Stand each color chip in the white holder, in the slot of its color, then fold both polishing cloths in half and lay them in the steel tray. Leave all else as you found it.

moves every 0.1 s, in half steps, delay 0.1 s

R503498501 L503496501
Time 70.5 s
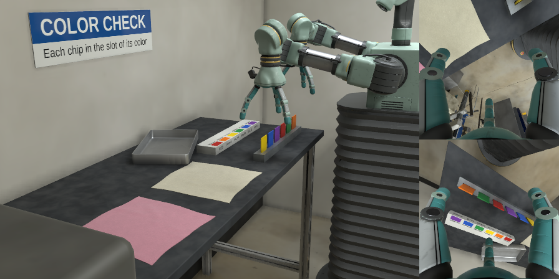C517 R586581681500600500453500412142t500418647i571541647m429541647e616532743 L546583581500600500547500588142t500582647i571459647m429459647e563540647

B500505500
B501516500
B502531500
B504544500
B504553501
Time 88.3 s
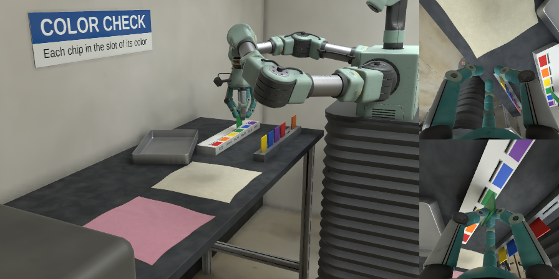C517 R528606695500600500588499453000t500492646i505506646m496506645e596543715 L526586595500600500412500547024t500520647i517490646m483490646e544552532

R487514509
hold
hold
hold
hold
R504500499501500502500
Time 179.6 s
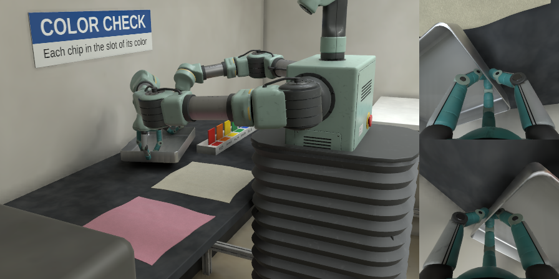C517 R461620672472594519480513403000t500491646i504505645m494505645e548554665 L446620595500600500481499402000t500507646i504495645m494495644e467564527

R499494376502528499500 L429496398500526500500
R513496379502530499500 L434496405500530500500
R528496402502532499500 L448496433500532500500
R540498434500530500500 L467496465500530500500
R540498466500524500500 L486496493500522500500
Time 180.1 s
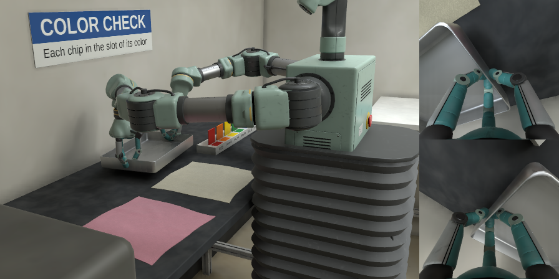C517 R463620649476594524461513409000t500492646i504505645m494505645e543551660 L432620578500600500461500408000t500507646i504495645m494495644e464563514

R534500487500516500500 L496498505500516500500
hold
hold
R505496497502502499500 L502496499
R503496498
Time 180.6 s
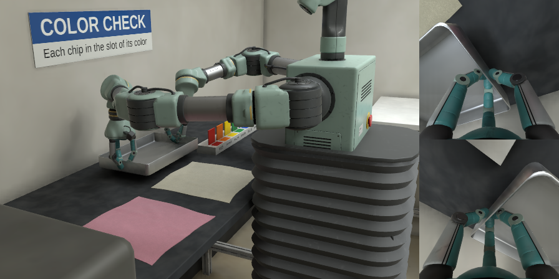C517 R468621647478594526453513413000t500492646i504505645m494505645e544551661 L431621578500600500453500412000t500507646i504495645m494495644e464562515

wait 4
R503496501 L504494499
hold
hold
R503496501 B500503500
B500513500
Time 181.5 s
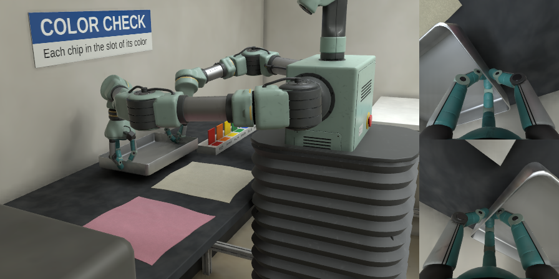C517 R468621647478594526452513413000t500492646i504505645m494505645e544551661 L431621578500600500453500412000t500507646i504495645m494495644e464562515

B500527500
B500541500
B499552501
B499561501
B499565501
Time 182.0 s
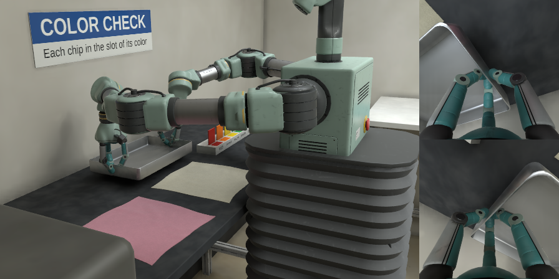C517 R459621631478594526453513413000t500492646i504505645m494505645e533551642 L422621562500600500453500412000t500507646i504495645m494495644e454562496

B500565500
B499560500
B500553500
B500542501
B500529501
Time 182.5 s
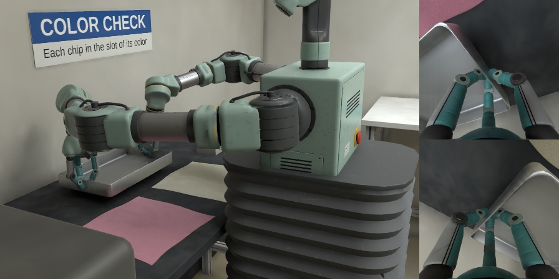C517 R445620604478594526453513413000t500492646i504505645m494505645e521551617 L408621535500600500453500412000t500507646i504495645m494495644e441562471

B499515500
hold
hold
hold
hold
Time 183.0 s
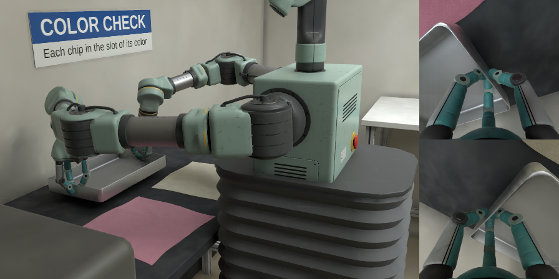C517 R443621600478594526452513413000t500492646i504505645m494505645e519551614 L407620531500600500453499412000t500507646i504495645m494495644e440562468

hold
hold
hold
hold
hold
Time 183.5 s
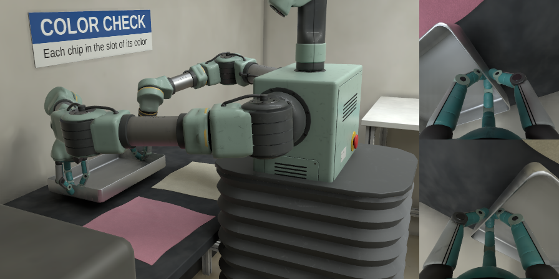C517 R443621599478594526453513413000t500492646i504505645m494505645e519551613 L406621530500600500453500412000t500507646i504495645m494495644e440562467

R503504501 L504502499
R503512501 L504512499
R504522502 L506522501
R505526504 L505526504
R505526504 L505526504
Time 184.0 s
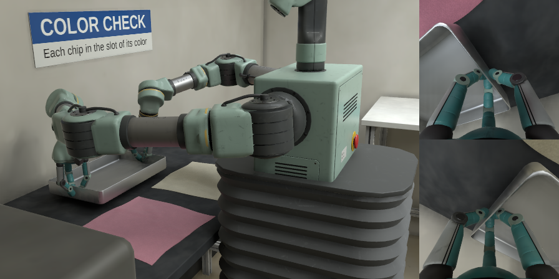C517 R443623600478594526453513413000t500492646i504505645m494505645e519553613 L407623531500600500453500412000t500507646i504495645m494495644e440564468

R505524504 L505522504
L506512501
L504502499
hold
hold
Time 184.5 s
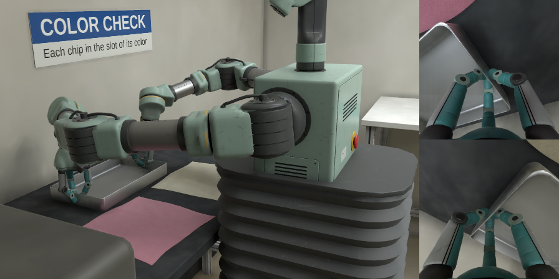C517 R443627600478594526453513413000t500492646i504505645m494505645e519556614 L407627531500600500453500412000t500507646i504495645m494495644e440567469

hold
hold
R503498498
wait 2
R503498498500500500500t500517490i481487485m519488486 L503498498t500484490i481513485m517511487
Rt500501500i499500500m501500500 Lt500499500i499500500m501500500
Rt500499500i501501500m499501500 Lt500501500i501499500m499499500
Rt500497500i502501500m498501500 Lt500502500i502499500m498499500
Rt500497499i503501499m497501499 Lt500503499i503499499m497499499
Rt500493499i507503500m494503500 Lt500507499i507498499m494498500
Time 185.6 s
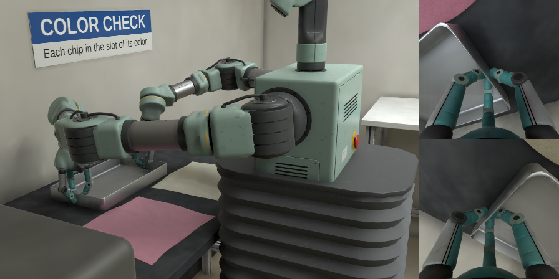C517 R444628600478594526453513413005t500488647i507507646m492506645e519556614 L407627531500600500453500412005t500510646i506492646m491492644e440567469

Rt500494500i508503500 Lt500508500i509498500m494498501
Ri507502501m495502502 Lt500505501i508498501m494498502
Rm497501501 Lt500502501i505499501m497500502
Li502500501
R502492499 L502492499
R502482499i501500500m499500500 L502482499
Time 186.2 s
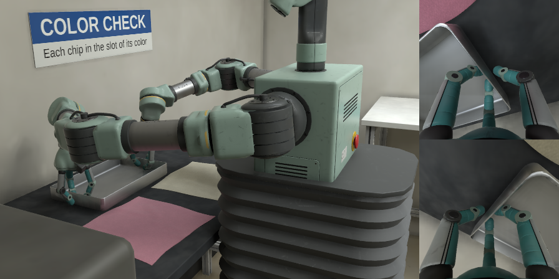C517 R444628600478594526453513413019t500482647i515509646m485509646e519556614 L407628531500600500453500412020t500518647i516491646m484491646e440567469

R502464499 L502464499
R503440498 L504442499
R522424500499500498500t500492500i508504500m492504500 L520428501t500509500i507496500m493496500
R553424500495500496500t500483500i515508500m485508500 L550424507t500517500i514492500m485492500
R592440504492500491500t500477500i520512500m480512500 L584438514t500523500i520489500m480488500
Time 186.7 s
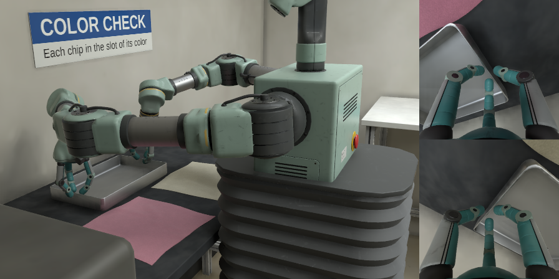C517 R445618600479594526453513413027t500478647i519511646m481511646e522549615 L408619532500600500453500412027t500522647i518489647m482489646e440560468

R619466505488500489500 L612460519498500501500i516491500
R633486508487500487500 L625484522
R639498506486500486500i504502500m496502500 L634496524m496498500
R640500508486500486500 L634500524497500499500
R639500506486500486500 L635500523
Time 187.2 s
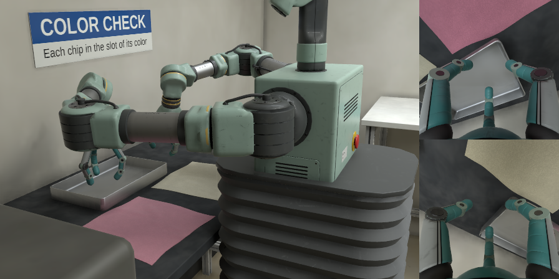C517 R469613602486597518454509412068t500458647i536521647m464521646e540546627 L431613536498600499453499412068t500542647i537479647m464479646e440560467

R639500506486502486500e600498539 L635500523
R640500505486500486500e604498534 L635500523
R639500503487500484500e607500530 L635500523
R638500504486500486500 L633500522497500499500
R623512504488500486500 L633500522
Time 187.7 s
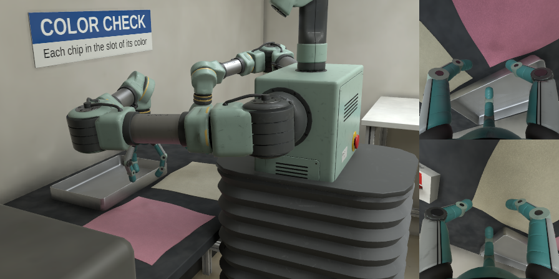C517 R498614603495600508454505411069t500458647i537521647m463521646e563546634 L458613541498600498453498412069t500542647i537479647m464479647e442563476

R599528504491502489500 L630500521
R568540500494500492500 L618512518
R537540497497500495500 L593530513500500500500
R515530497 L560542508
L531540503
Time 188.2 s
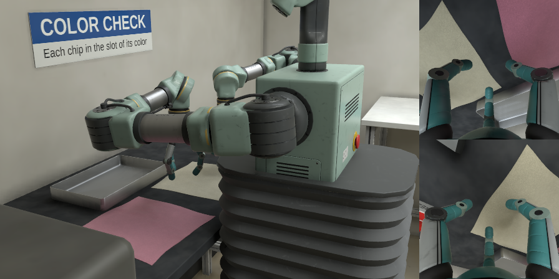C517 R514620604501600503454503411069t500458647i537521647m463521646e574551636 L482616546498600497454496412069t500542647i537479647m464479647e447568489

L514528500
hold
hold
hold
hold
